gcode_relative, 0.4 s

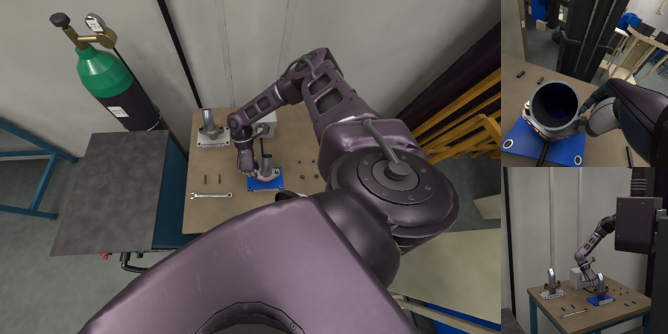R 314 -195 98, -23 -26 -94, -75 66 0, 7, tips 12 25 105, 13 52 105, 5 37 63, -8 34 56, -18 33 50. Base. Head -32 66. Camera 101 -37 734, 35 -21 -91, -53 -85 0

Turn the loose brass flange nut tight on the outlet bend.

G91 G1 X2.2 Y1.8 Z0.0 A0.0 B0.0 C0.0 S4.5
M100 (thumb) -0.2 0.0 -0.1
